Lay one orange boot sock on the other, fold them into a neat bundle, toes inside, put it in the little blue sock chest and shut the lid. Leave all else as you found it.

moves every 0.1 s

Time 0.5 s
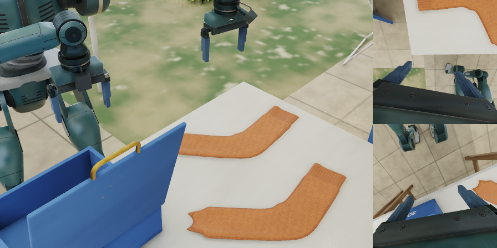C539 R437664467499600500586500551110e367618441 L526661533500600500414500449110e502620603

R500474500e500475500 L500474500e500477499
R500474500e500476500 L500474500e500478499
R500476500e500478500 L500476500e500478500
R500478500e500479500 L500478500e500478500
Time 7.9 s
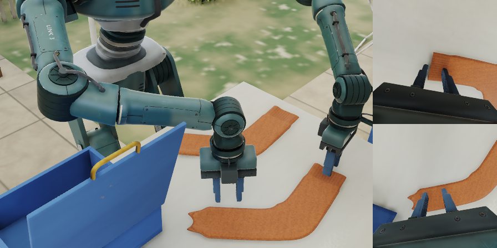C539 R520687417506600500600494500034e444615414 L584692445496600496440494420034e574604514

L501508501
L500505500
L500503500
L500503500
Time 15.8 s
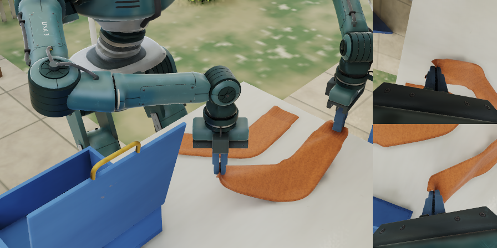C539 R515675428503600499600497494003e441611412 L589673462500600500439500421003e583590531

R478477524500503501500 L480480517500503500500
R477478526501503502500 L479481517
R477479526501502502500 L480481517501502501500
R479483525501502502500 L480484519501502500500
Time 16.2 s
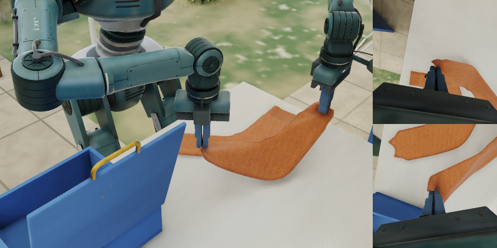C539 R506666439501600500600499491003e436607410 L581665469500600500437500423003e585584539

R480488525500502502500 L481489520500502500500
R484495527 L484497523
R487503527500501501500 L487504525
R489511526 L489511525
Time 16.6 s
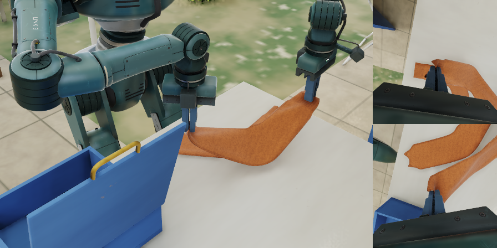C539 R499664450499600500599501489003e436606409 L575664479500600499436500423003e586582548

R489515524 L490515524e501502516
R490519523 L490519523
R492521521 L491520520
R492523520 L492522519500500501500
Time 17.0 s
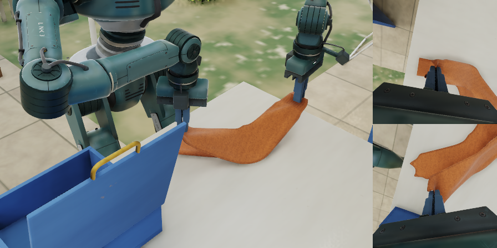C539 R496672459499600500599501489002e438612411 L571672488500600500436500423003e586584555

R493522518 L492523518e502518515
R493521516 L493521516e501517512
R494518514 L494518514e500513508
R496514509 L496513509e500507505
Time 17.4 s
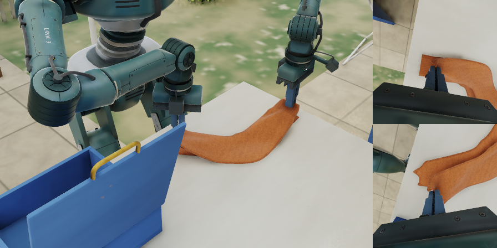C539 R493681466499600500599501489002e439617413 L569680495500600500436500423003e587591559

R498508505 L498508506
R499504502 L499504503
hold
hold
hold
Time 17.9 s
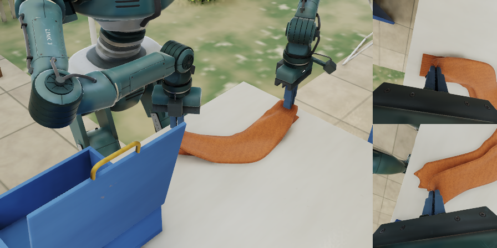C539 R493682467499600500599501489002e440619414 L568682496500600500436500423003e587592560

R499502502 L500502502
R498505505 L500505504
R496509509 L499509507500501500500
R495512511 L498512509
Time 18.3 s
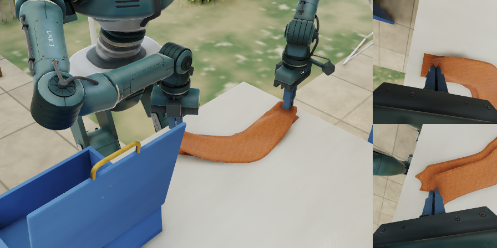C539 R491685469499600500599501489002e440620414 L568684498500600500435500424003e587592561

R495514512500500499500e502506502 L497514511e499513509
R495514511e501510504 L498514510
R496513509 L498514508
R497512507 L498512506
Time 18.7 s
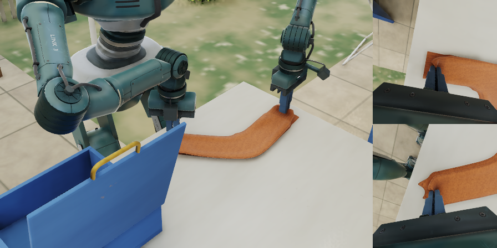C539 R490691473500600500599500489002e441624416 L567690502500600500435500424003e587597564

R498511505 L498511505
R498509504500500500511 L499509505500501500511
R498506503 L499507504
R497504502500500500522 L501504503500500500520
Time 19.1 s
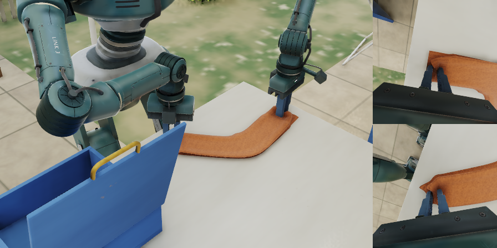C539 R489694475500600500599500489018e441627417 L567694504500600500434500425018e587598564

R495502501 L503501503
R494501500500500500516 L504500504500500500516
R493500500 L504500505
R493500501500500500504 L504500505
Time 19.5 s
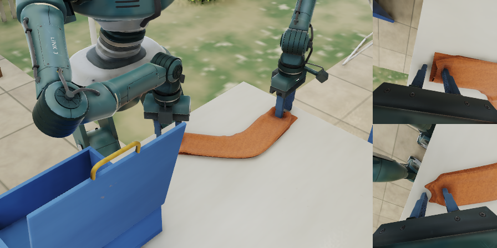C539 R486694475500600500599500489041e440627417 L568694506500600500435500424038e586598566

R494499501 L504497505
R496497500500500499504 L504493504500500500504
R501495498500500497500 L505486505499500500500
R504493497500500495500 L507480508498500501500
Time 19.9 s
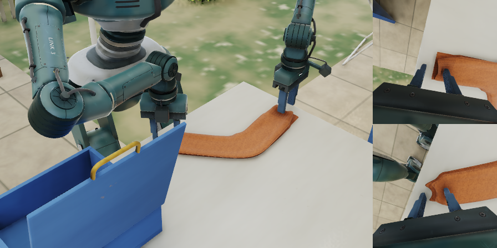C539 R486693475503600500599497489044e438627416 L570690508500600499435499424042e586597570

R506493497500500495500 L513476514497500502500
R505494498499500495500 L519477519496500503500
R503497498 L518482517496500504500
R501499500500500499500 L513489512497500503503
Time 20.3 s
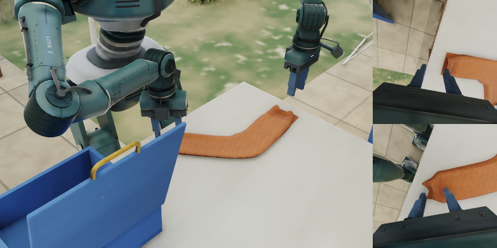C539 R487690474509600499599491489044e437625415 L577681515495600494435492425042e581595585

L507495506
R500501500
hold
hold
hold
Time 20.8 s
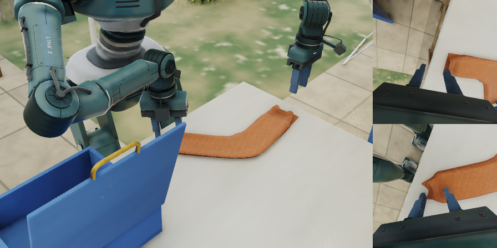C539 R487691474509600499599491489044e436626415 L578680516494600493435491425045e580595588

hold
R500501501500501500500
R500503502500503500500
R500505503500503500500
R500505502499502500500
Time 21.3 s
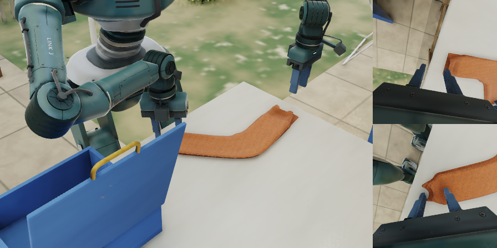C539 R487692475509600499599491486044e437627416 L578680516494600493435491425045e580595588

R501504501499502500500
R501503500
R500503500
R500503500
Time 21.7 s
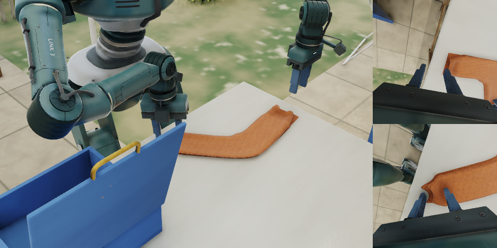C539 R487693475509600498598491484044e437628417 L578680516494600493435491425045e580595588

R500503500
R500503500
R500503500
hold
R500503500
hold
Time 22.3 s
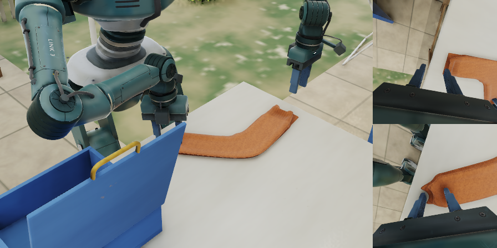C539 R487694475509600498598491484044e437628417 L578680516494600493435491425045e580595588

hold
L500500500
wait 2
R501502500500500499491
R503502500
R505502499500500499482
R507502499
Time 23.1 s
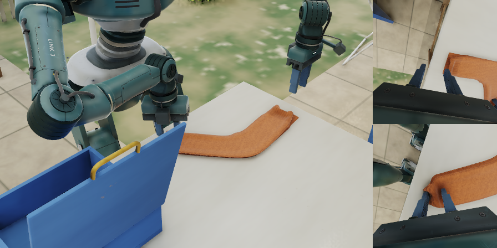C539 R488695475509600498598491485027e437628417 L578680516494600493435491425045e580595588

R506502499500500500491
R506501499
R504502499500500500491
R505502499500500500500
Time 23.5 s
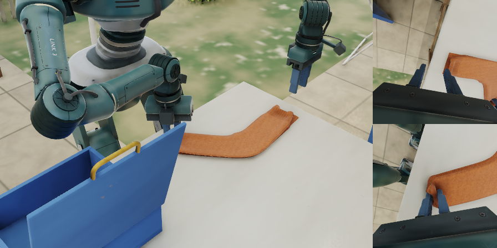C539 R491694475510600498598490485010e439628417 L578680516494600493435491425045e580595588

R504502499500500501495
R504502499500500500495
R503502499
R502503499
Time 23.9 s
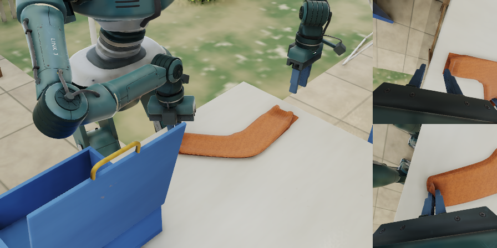C539 R492694474510600498598490485005e440628418 L578680516494600493435491425045e580595588

hold
R501503500500500501490
hold
hold
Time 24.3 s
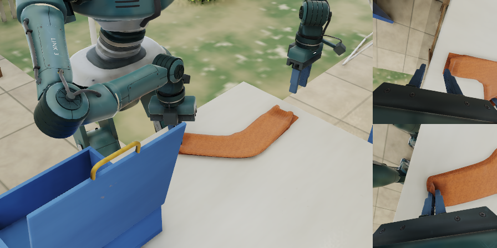C539 R493694474509600498598491485004e440628418 L578680516494600493435491425045e580595588

hold
hold
R502498499500500501500
R505492499501499503500
R511483498501498505500
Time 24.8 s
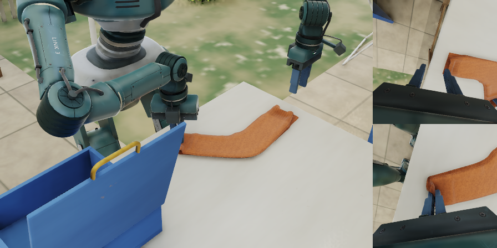C539 R494692474506600499599494486004e441627418 L578680516494600493435491425045e580595588

R516474497501497506500
R522470497501494505500
R528471497500492503500
R534475497500489501500
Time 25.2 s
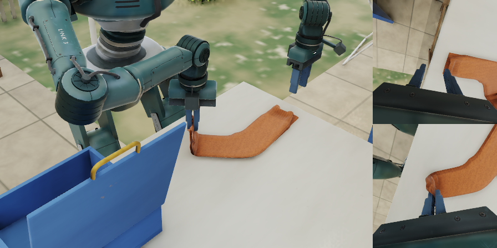C539 R504680473500600500600500495004e450620418 L578680516494600493435491425045e580595588

R538482497500487500500
R541493499500485500500
R539504502500485500500
R535513504500488499500
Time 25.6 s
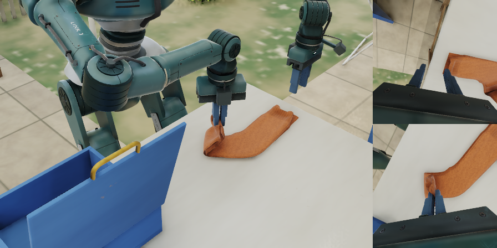C539 R520679472499600501599500515004e462616423 L578680516494600493435491425045e580595588

R530519505500491499500
R525521506500494499500
R520519505499497499510
R517516504
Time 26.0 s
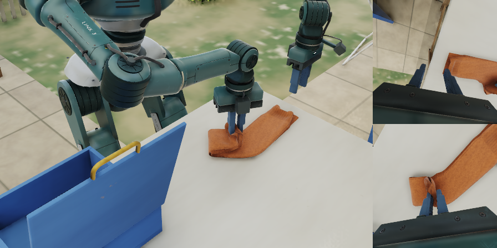C539 R530687474500600500598500522014e469619430 L578680516494600493435491425045e580595588

R514513503500500500516
R511508503
R509504503500500500507
R509502502
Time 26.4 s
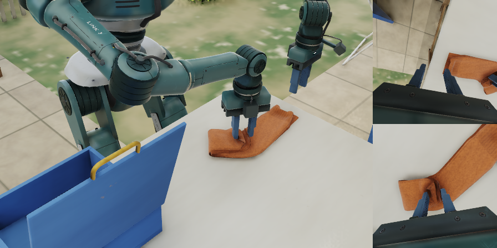C539 R535690476500600500598500522030e473621434 L578680516494600493435491425045e580595588

R510502502
R514501503
R519500505
R522499506
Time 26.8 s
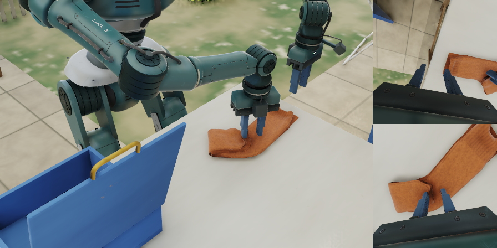C539 R541690477500600500598500522030e477621439 L578680516494600493435491425045e580595588

R522497506
R519489504
R514481503500501499503
R504474499500504499500
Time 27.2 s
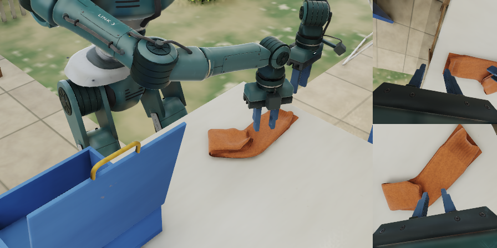C539 R548685479500600500598500521033e482618444 L578680516494600493435491425045e580595588

R495471494500508500504
R486472488500513500500
R480476485500516500503
R476479483500518500500
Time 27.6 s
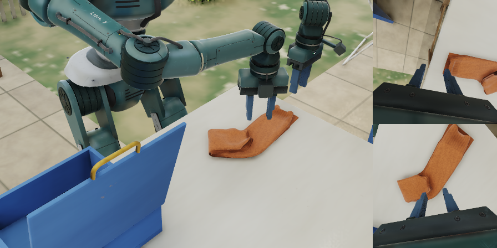C539 R542674473501600500600499502038e478613437 L578680516494600493435491425045e580595588

R475479482500519500500
R475479482501520500500
R475479482501520501505e479496479
R475480483500519501500e479497481
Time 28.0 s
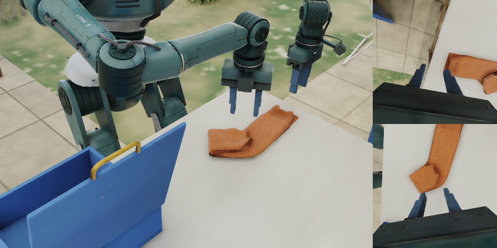C539 R531665466501600500596500473043e469611426 L578680516494600493435491425045e580595588

R475480483500519501503
R475479483500519500500
R476479482500519500500
R476480482500519501500
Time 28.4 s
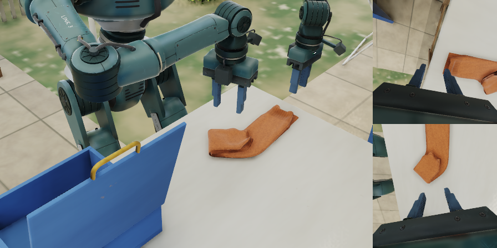C539 R521656459501600500585499448046e459608419 L578680516494600493435491425045e580595588

R475480482500520501505
R475479483500520501500
R475479483500519500503
R475479482500519500500
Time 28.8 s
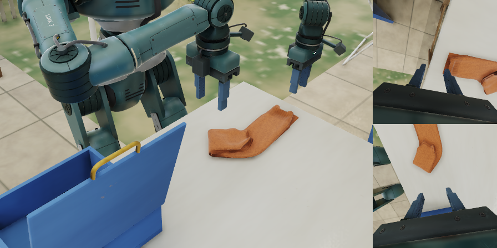C539 R510647452501600500567499426054e448605413 L578680516494600493435491425045e580595588

R475480482500519501500e473481488 L499500499
R476479483501519501500e472479489 L495503495
R476479483501519500503e471484491 L491506489
R476481483500519500500e472488493 L484511482
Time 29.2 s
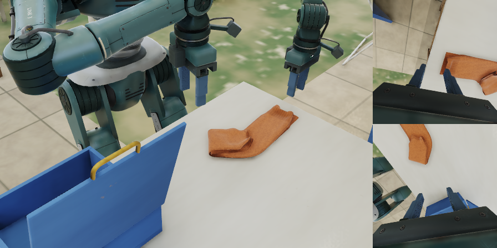C539 R500639445501600500544500410057e436598409 L576682512494600493435491425045e581595585

R478482484500517501500e474486494 L480514476
R483486488500513501500e478482496 L481512478
R489491492500508500500e484485498 L487509484
R495495496500504500500 L494504492500499500500e503500488
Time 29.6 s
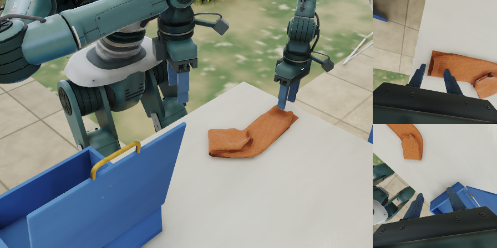C539 R494634440501600500528500404057e427592407 L569687504494600493435491425045e585596574

Le502496495
R500500500 L500500500
hold
L500501500
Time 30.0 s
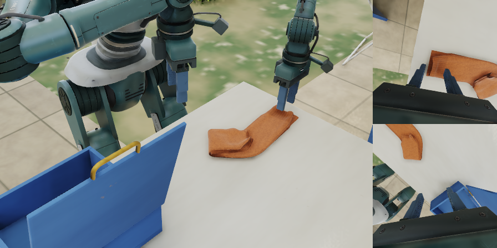C539 R493633440500600500528500404057e427591407 L569687504495600493435491424045e585595572

L499507500
L498513500500501501500
L498514501
L498511501
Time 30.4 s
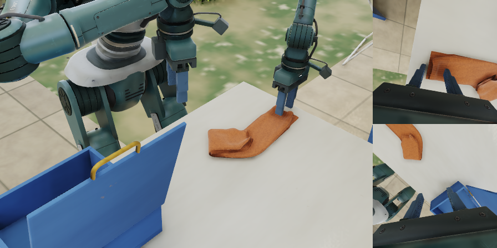C539 R494633440500600500528500404057e427591407 L568692504494600493435491425045e586597571

L498507500
L499504499
L500503500
L500503500
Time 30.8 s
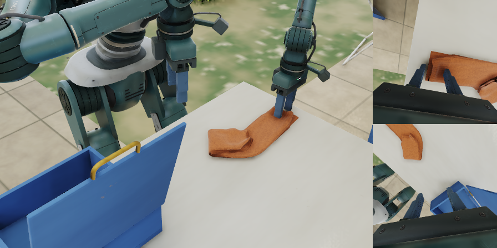C539 R494633440500600500528500404057e427591407 L567693504494600493435491425045e586598570

L500503500
L500503500
L500503500
L500503500
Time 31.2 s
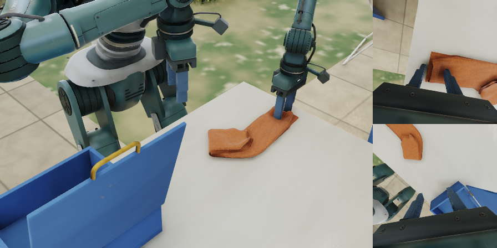C539 R493633440500600500528500404057e427591407 L567695504494600493435491425045e586598569

L500503500
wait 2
L499503499499501501492
L498502498
L497502497499500500484
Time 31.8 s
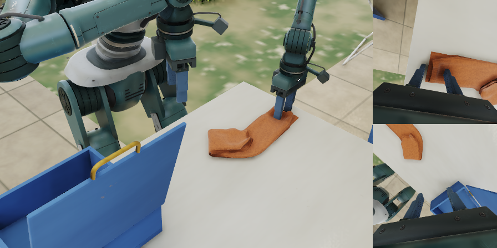C539 R493633440500600500528500404057e427591407 L567695504494600493435491425046e586599569

L496502495
L496502495500501501481
L497501496
L498501498500500500491
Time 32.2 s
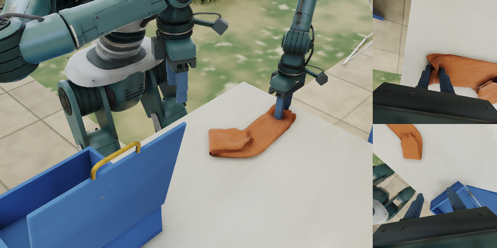C539 R493633440500600500528500404057e427591407 L566695502494600493434491425018e586599567

L498502498
L497502498500500500494
L497502497
L497502497500500500495
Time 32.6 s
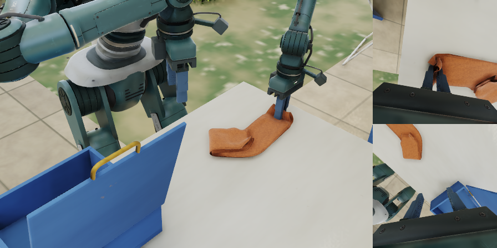C539 R493633440500600500528500404057e427591407 L565694501494600493434490425007e586599566

L498502498500500500495
L498502499
L498502499
hold
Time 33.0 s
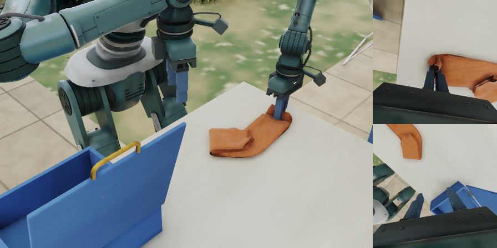C539 R493633440500600500528500404057e427591407 L564694500494600492434490425005e586599565

hold
hold
L498498498502500500500
L497492496503501499500
L494483493504502497500
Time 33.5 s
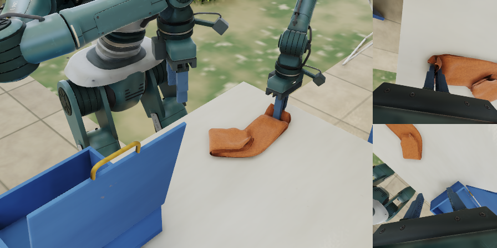C539 R494633440500600500528500404057e427591407 L563692499495600495434493426005e587599563

L491475490504503496490
L488471485504504496500
L485470481503506497500e502485475
Re499498500 L481471478502507499500e500485470
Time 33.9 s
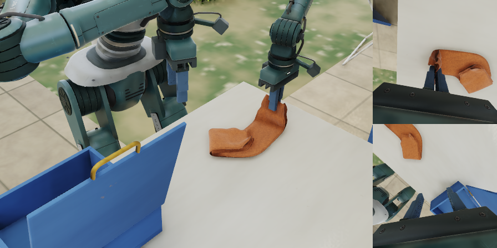C539 R494633440500600500528500404057e427591407 L557680492500600500428500430005e587594556

L478474475501509499500
L474481473501511500500
L471489472500512500500
L470499474500512500500
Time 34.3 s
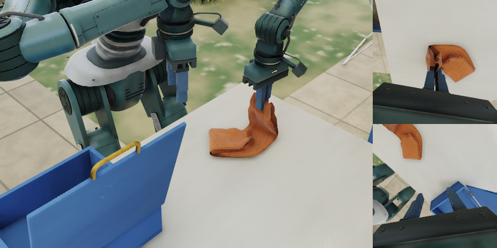C539 R494633440500600500528500404057e427591407 L546673481500600501419500442005e586591541

L469507477500511500500e490503460
L471514481500510500500
L473518484500508500500
L476519487499505501500
